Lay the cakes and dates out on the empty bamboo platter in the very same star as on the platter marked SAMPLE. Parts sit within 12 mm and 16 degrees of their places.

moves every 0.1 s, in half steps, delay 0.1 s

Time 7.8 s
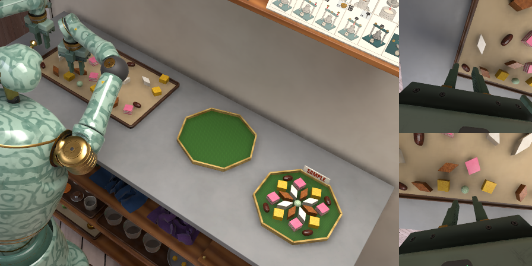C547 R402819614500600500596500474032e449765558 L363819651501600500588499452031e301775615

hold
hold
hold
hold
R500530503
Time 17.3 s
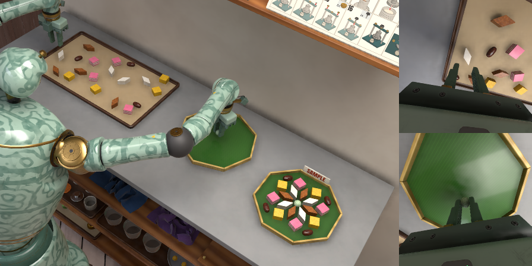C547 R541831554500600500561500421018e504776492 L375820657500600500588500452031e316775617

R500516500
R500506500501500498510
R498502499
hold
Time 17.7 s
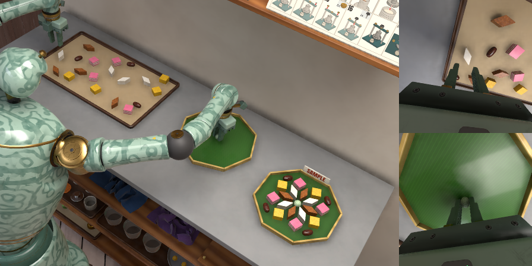C547 R542836554500600500561500421027e504778492 L375820657500600500588500452031e316775617

hold
hold
hold
R500478500
R498454499
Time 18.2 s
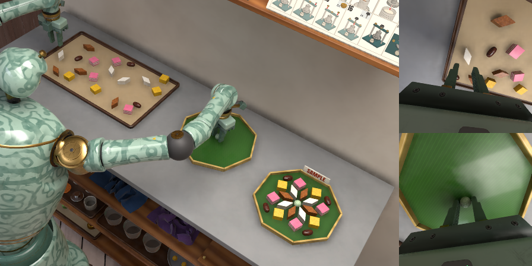C547 R542834554500600500561500421028e504778492 L375820657500600500588500452031e316775617

R494438504
R484434510500502500503
R461442528500508500500
R434460549500512500500
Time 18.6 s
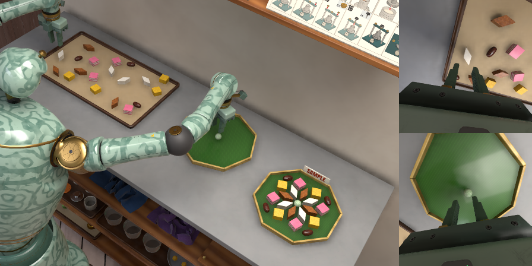C547 R537821557501600501559500419031e503773493 L375820657500600500588500452031e316775617

R414478564500516500500
R402492572499518502500
R397498574499518502500
R396498576502518501500
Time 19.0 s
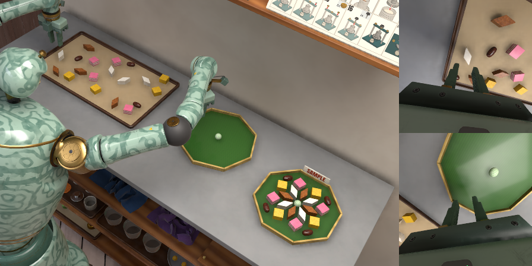C547 R520819570500600500549500413031e502770499 L375820657500600500588500452031e316775617

R396498576502518501500
R398498575502518501500e478490569
R398500577502518501500e470486572
R396500576502518501500e465492578
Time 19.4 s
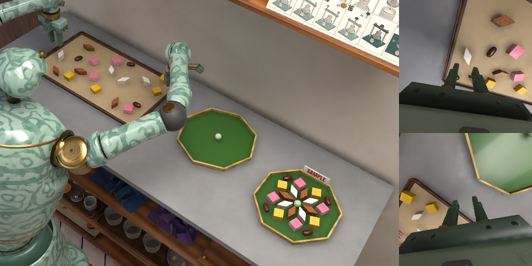C547 R497819587501600500537500407031e498769512 L375820657500600500588500452031e316775617

R396498576502518501500
R398498575502518501500
R399498578502518501500
R398498577500518500500
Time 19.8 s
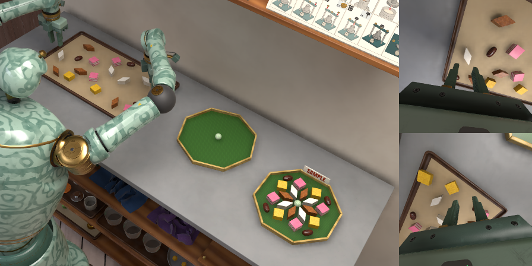C547 R474819604501600500524500403031e489767530 L375820657500600500588500452031e316775617

R398498577500518500500
R400498576502518501500
R415498563502514501500
R437500546502510501500
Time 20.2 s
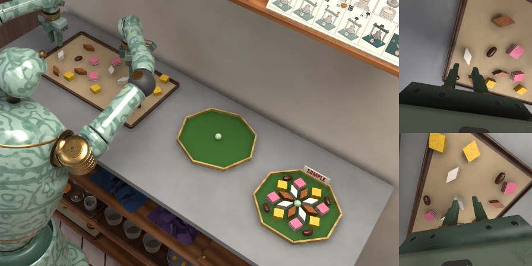C547 R453818620500600500511500401031e472768548 L375820657500600500588500452031e316775617

R467498525
hold
hold
R500498500502502501500
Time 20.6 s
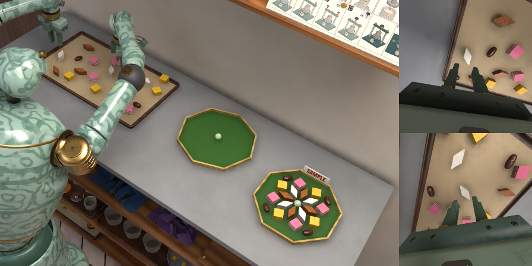C547 R447818624500600500507500400031e463769554 L375820657500600500588500452031e316775617

R500498500
hold
hold
hold
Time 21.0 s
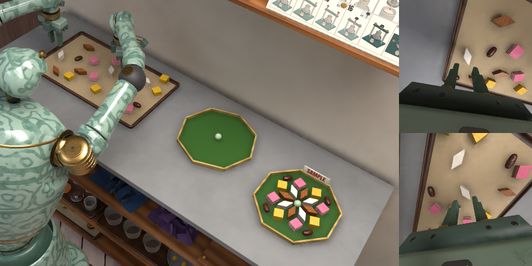C547 R447818625500600501507501400031e463769554 L375820657501600500588500452031e316775617

E502500
E519500
E548500
E581500
E606500
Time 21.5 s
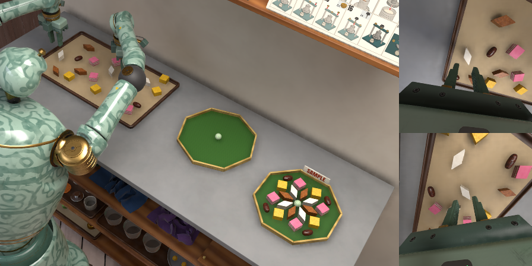C547 R447818625500600501507501400031e463769554 L375820657500600500588500452031e316775617

E616500
E607500
E581500
hold
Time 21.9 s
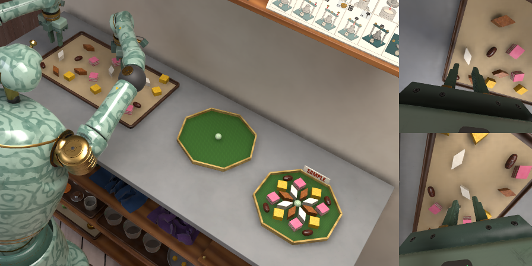C547 R447818625500600501507501400031e463769554 L375820657500600500588500452031e316775617

hold
hold
hold
hold
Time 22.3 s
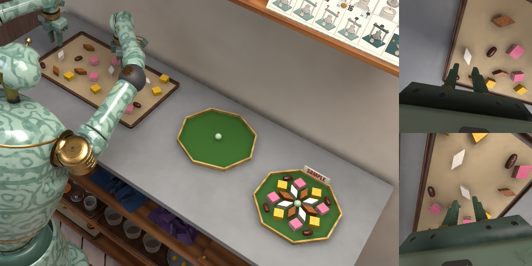C547 R447818625500600501507501400031e463769554 L375820657500600500588500452031e316775617

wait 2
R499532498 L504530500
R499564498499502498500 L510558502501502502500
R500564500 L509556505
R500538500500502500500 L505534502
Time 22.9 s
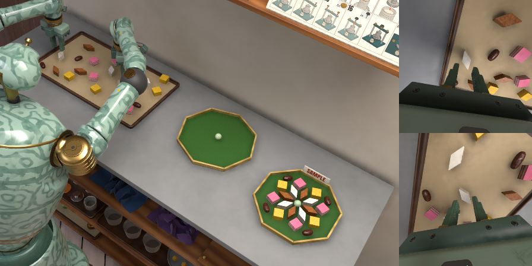C547 R447829625500600500506500400031e465775554 L377829658499600500587500451031e317780618

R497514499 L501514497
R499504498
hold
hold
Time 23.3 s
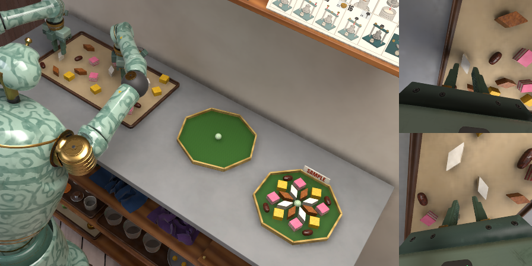C547 R447831625500600500505500400031e465776554 L377831657500600500587500451031e317781618

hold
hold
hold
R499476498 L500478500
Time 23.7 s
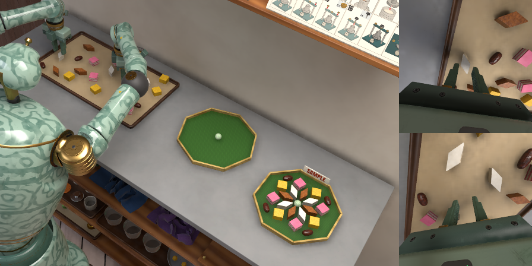C547 R447831625500600500505500400031e465776554 L377831657500600500587500451031e317781618

R499454498500502500500 L500456500499500498500
R504442489500506500500 L501446497
R510446475500512500500 L498450496
R528466442500528500500 L499468498
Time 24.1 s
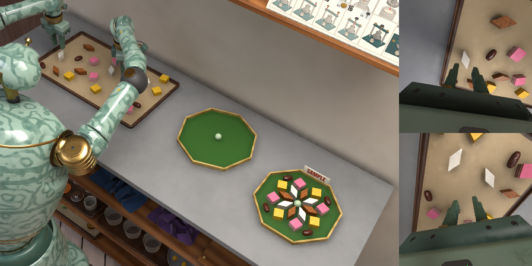C547 R447822623500600500502500400031e465772553 L377823658501600500587499451031e318778617

R540486417500542500500
R530496437500530500500
R509498478498512501500
R498500496
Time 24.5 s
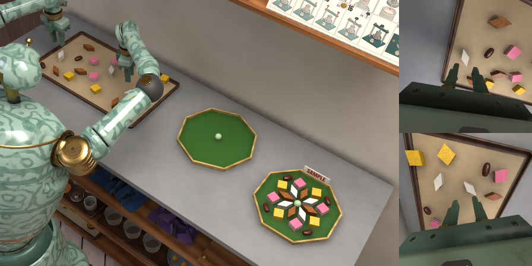C547 R454819611500600501480501402031e478768542 L377820657500600500587500451031e318775617

hold
hold
hold
hold
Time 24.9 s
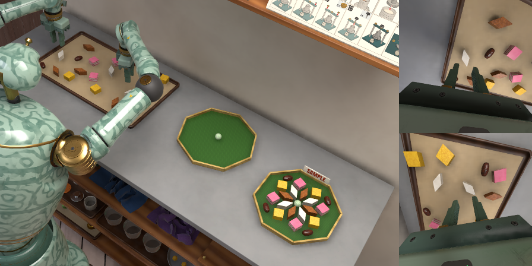C547 R454819611500600500479500402031e478768542 L377820657500600500587500451031e318775617

R506532488500488500500 L499528498
R511562477500478500500 L501556497501500502500
R512558479500482500500 L502554499
R506536486500488500500 L502532499
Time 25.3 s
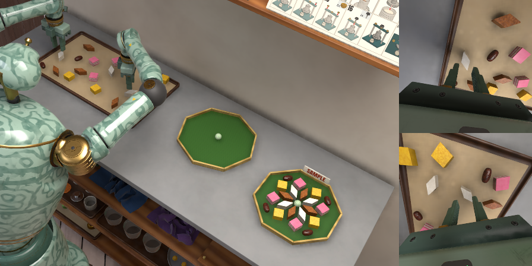C547 R455828608500600500489500401031e481772541 L377828657500600500587500452031e317779617

R500516491 L499514498
R500504496 L499504498
hold
hold
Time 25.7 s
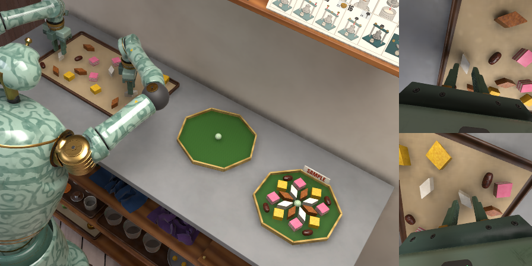C547 R456831607500600500493500400031e483774539 L377831657500600500587500451031e317781618

R499510498 L499512498
R499522498501500502500 L499526498
R502524499 L500526500
R499516498 L500516500
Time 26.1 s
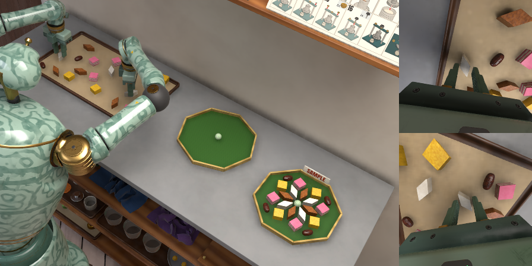C547 R456834607499600500493500400031e484776539 L377835657500600500587500452031e317783618

R499506498
hold
L499498498
R499498498500500500497 L499498498502498499497
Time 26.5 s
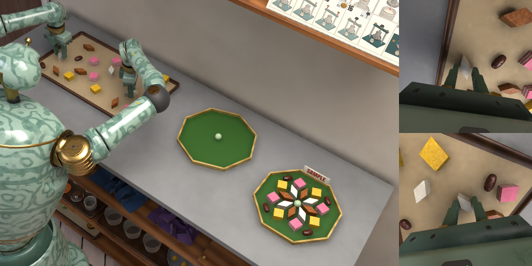C547 R456836607499600500493500400031e484777539 L377836657500600500587500452031e317784618

L499500498
R499500498 L499500498500500500497
R500500500502500499497
L500498500500500500497
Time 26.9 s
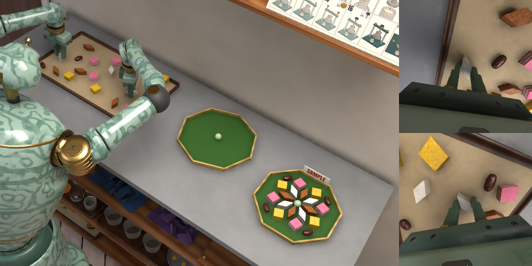C547 R456836607500600500493500400025e484777539 L377837657500600501588500452025e316784618

R499498498500500500497
L499498498500500500497
R499498498500500500497
hold
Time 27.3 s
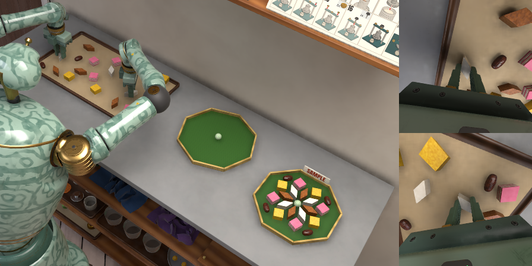C547 R456836607500600500493500400022e484777539 L377837657500600500588500452021e316784618

hold
L499498498499500498497
R499498498500500500497
L499498498500500500500
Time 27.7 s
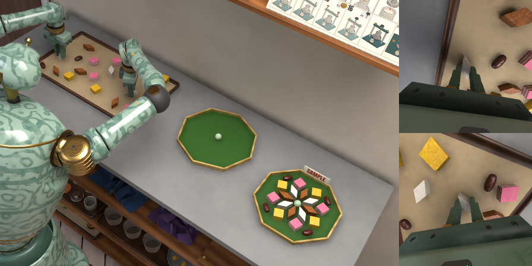C547 R456836607500600500493500400020e484777539 L377837657500600500588500452019e316784618

hold
hold
R500478500 L500478500500500500497
R500456500500498500497 L502454499
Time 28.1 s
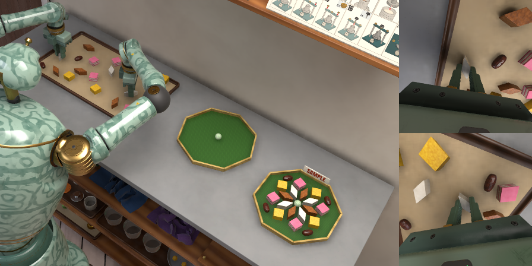C547 R456835607500600500493500400019e484777539 L377836657500600500588500452018e316784618

R505438496500496500500 L503438496
R515434490500490500500 L508434494500502500500
R544444477500472500500 L523444487500508500500
R574460460500454500500 L541462480500512500500
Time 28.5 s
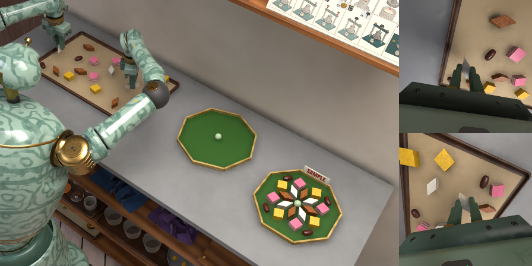C547 R460821604500600500504500400018e485769535 L379822656500600500586500450018e319777617

R597480447500440500500 L554480474500516500500
R607494442500432500500 L559492471500518500500
R611500440500428500500 L559498471500518500500
R613500439500426500500 L561500471502520499500
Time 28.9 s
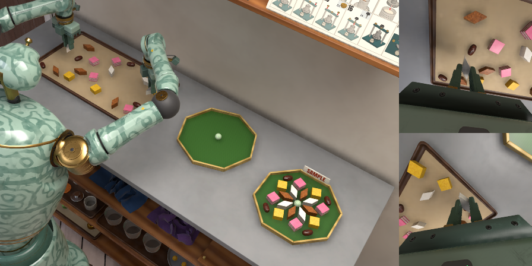C547 R480819594499600501545501410018e492768524 L390820651500600500580500441018e327775616

R613498439499426498500 L561500471502520499500
R613498439499426498500 L563498470500518500500
R612500442500428500500 L561498471500518500500
R614500441502428499500 L561500471500518500500
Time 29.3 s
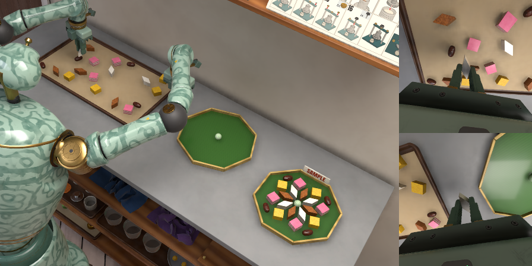C547 R505819581499600500585501448018e498768510 L404820645500600500571500430018e338776614

R614500441501428497500 L561500471500518500500
R609498441499430498500 L559498471502518499500
R591498450499440498500 L550498476502516499500
R567498464499456498500 L536498483500512500500
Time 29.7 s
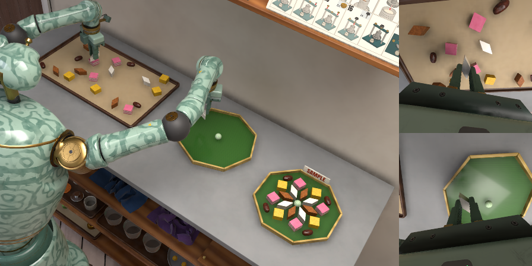C547 R529819569499600500600501498018e500769502 L417820639500600500561500420018e351776609

R536498483499476498500 L518498491
R511498495
R500498500501498497500
hold
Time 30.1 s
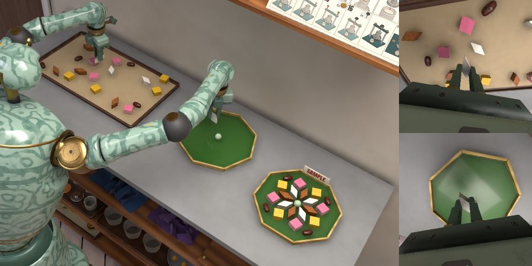C547 R536819565499600500599501513018e501770502 L421820638500600500557500418018e357777606

R497498499500500500500
L499498498
hold
R500498500
hold
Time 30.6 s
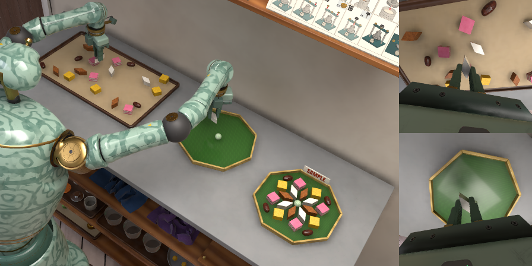C547 R536819565500600500599500513018e501770502 L421820637500600500558500418018e357777606

hold
R496520497
R494544496
R496558497
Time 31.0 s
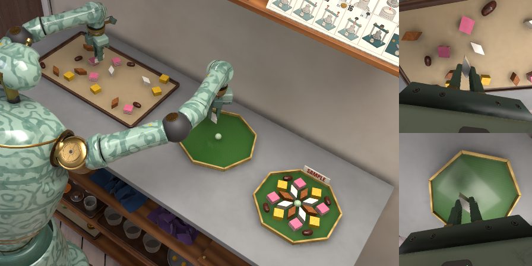C547 R536821566500600500599500513018e501770502 L421820637500600500558500418018e357777606

R497558499
R499544498
R499528498
R497516499
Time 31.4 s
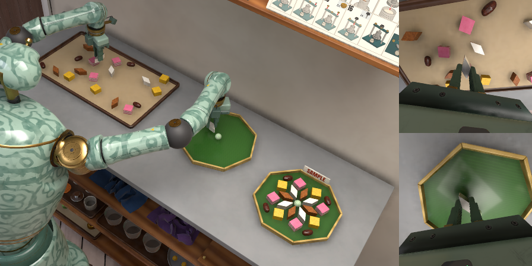C547 R535833565500600500599500513018e503776501 L421820637500600500558500418018e357777606

R499508498500500500510
R499502498
hold
hold
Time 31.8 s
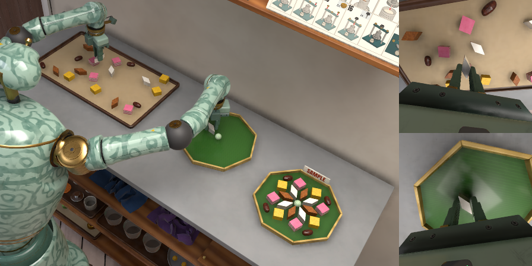C547 R535836565500600500599500513028e503777501 L421820637500600500558500418018e357777606

hold
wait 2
R500478500
R498454501
R492438502499502498500
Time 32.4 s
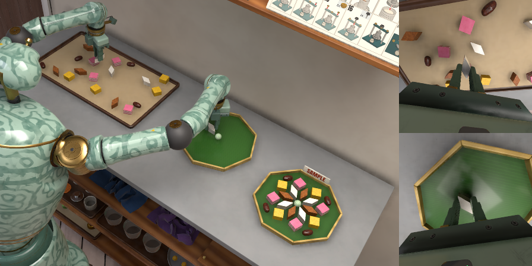C547 R535833566500600500599500513028e502775501 L421820637500600500558500418018e357777606

R482434504499504498503
R453444514500510500500
R424462523500516500500e492472497 L498498501
R402480532500520500500
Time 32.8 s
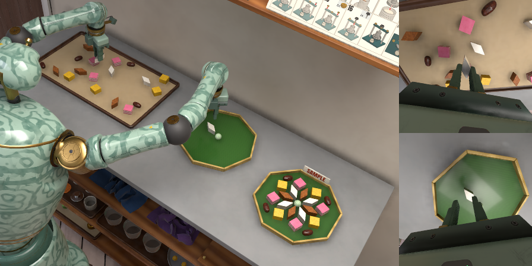C547 R530821567500600500600500509031e501770500 L421820637500600500558500418018e357777606

R387492537501522502500 L497498499
R380498537501524502500 L497498499
R380500536500524500500
R380500537500524500500 L497500499
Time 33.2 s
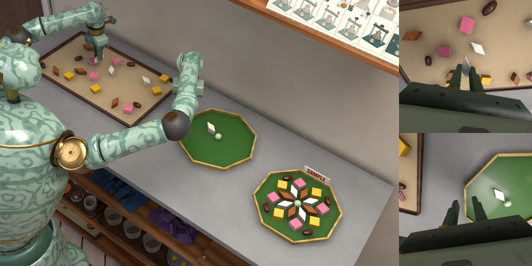C547 R507819574501600500600500493031e500767502 L421820638500600500558500418018e357777607

R380498537501524502500 L497500499
R379500538499526503500
R380500537499526503500 L497498499
R379500538501524502500 L496498500
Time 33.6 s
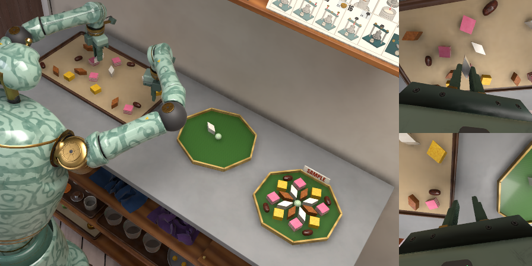C547 R482819582501600500597499475031e497766512 L420820638500600500558500418018e356777607

R382498537501522502500
R403498529501520502500
R426500522501516502500
R459500511
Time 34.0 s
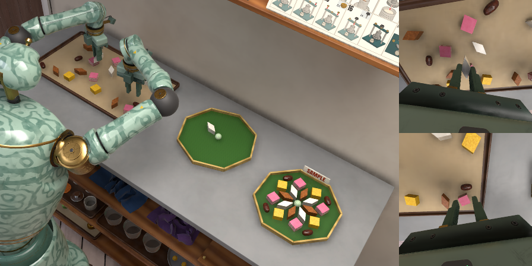C547 R458819590501600500591499458031e490765525 L420820638500600500558500418018e356777607

hold
hold
hold
hold
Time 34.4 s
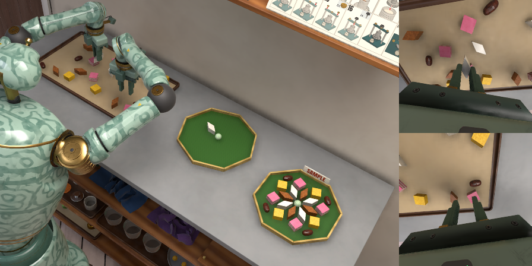C547 R453819591500600500589500455031e489765528 L420820638500600500558500418018e356777607

B500494494
B499483482
B497472469
B496462458
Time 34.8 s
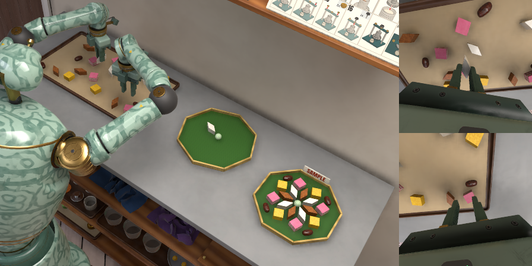C547 R460819586500600500588500452031e497765518 L429820633500600500555500416018e368777604

R501498497 B495453448
B494446441
B493442436
B492440434
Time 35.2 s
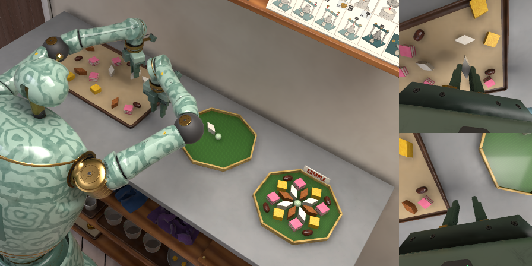C547 R494819556500600500579500439031e520765481 L471820607500600500540500408018e408777587

B492441435
L497498500 B493444438
B495450445
B496458454
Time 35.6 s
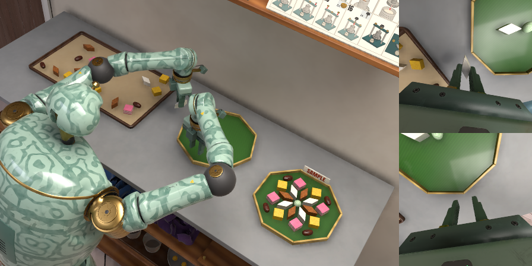C547 R523819518500600500567500426031e534765446 L510820573500600500524500403018e438777568

B497468465
B498479477
B499490489
hold
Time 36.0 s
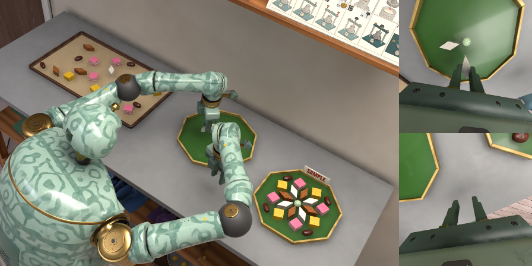C547 R539819491500600500559501419031e541765419 L531820548500600500513501401018e460777550

hold
hold
hold
hold
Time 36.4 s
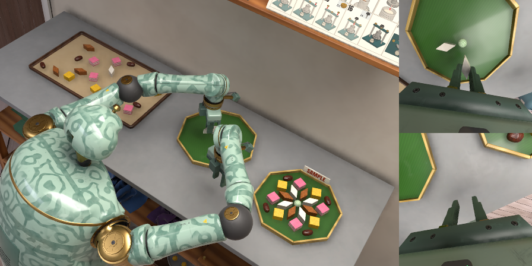C547 R539819490500600500558500419031e542765418 L532820547500600500513500401018e461777550

hold
hold
hold
hold
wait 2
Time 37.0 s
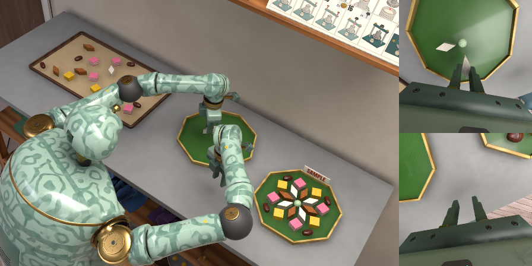C547 R539819491500600500558500419031e541765418 L532820547500600500513500401018e461777550

L500498497
hold
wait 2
L496520499
L492542497500498500500
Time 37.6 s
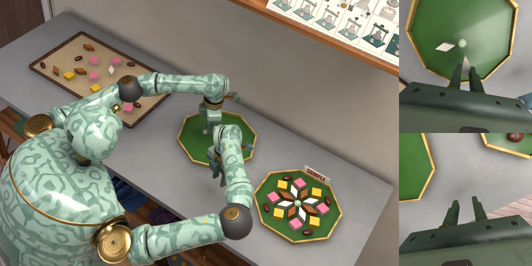C547 R539819491500600500558500419031e541765418 L532820547500600500513500401018e461778550

L493556500
L497558500
L498546499
L498530499
